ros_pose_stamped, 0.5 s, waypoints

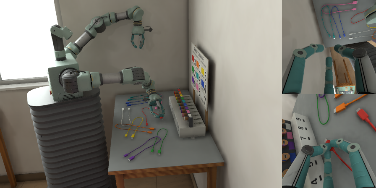R 555 -238 45, -1 -76 -65, 1 65 -76, 4, tips 0 -3 143, 13 4 145, -14 4 145. L 600 178 407, 0 0 -100, 0 -100 0, 30, tips 0 23 147, 20 -11 147, -20 -11 147. Camera -118 -1737 902, 32 86 -39, 93 -37 -7
right_pose: {position: {x: 0.5547, y: -0.2384, z: 0.0447}, orientation: {x: -0.009, y: -0.908, z: 0.420, w: 0.003}}
right_gripper: {position: 0.0041}
right_thumb: {thumb_x: 0.0000, thumb_y: -0.0025, thumb_z: 0.1434}
right_index: {index_x: 0.0126, index_y: 0.0036, index_z: 0.1451}
right_middle: {middle_x: -0.0139, middle_y: 0.0040, middle_z: 0.1451}
left_pose: {position: {x: 0.6000, y: 0.1778, z: 0.4066}, orientation: {x: -1.000, y: 0.000, z: 0.001, w: 0.000}}
left_gripper: {position: 0.0296}
left_thumb: {thumb_x: 0.0000, thumb_y: 0.0228, thumb_z: 0.1469}
left_index: {index_x: 0.0196, index_y: -0.0113, index_z: 0.1467}
left_middle: {middle_x: -0.0199, middle_y: -0.0115, middle_z: 0.1466}

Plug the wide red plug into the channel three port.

right_pose: {position: {x: 0.5650, y: -0.2140, z: 0.0626}, orientation: {x: 0.121, y: -0.898, z: 0.418, w: -0.062}}
right_gripper: {position: 0.0000}
right_thumb: {thumb_x: 0.0000, thumb_y: 0.0005, thumb_z: 0.1424}
right_index: {index_x: -0.0043, index_y: -0.0005, index_z: 0.1360}
right_middle: {middle_x: 0.0037, middle_y: -0.0001, middle_z: 0.1360}
left_pose: {position: {x: 0.5996, y: 0.1777, z: 0.4068}, orientation: {x: -1.000, y: 0.000, z: 0.001, w: 0.001}}
left_gripper: {position: 0.0305}
left_thumb: {thumb_x: 0.0000, thumb_y: 0.0230, thumb_z: 0.1465}
left_index: {index_x: 0.0202, index_y: -0.0118, index_z: 0.1467}
left_middle: {middle_x: -0.0201, middle_y: -0.0118, middle_z: 0.1467}
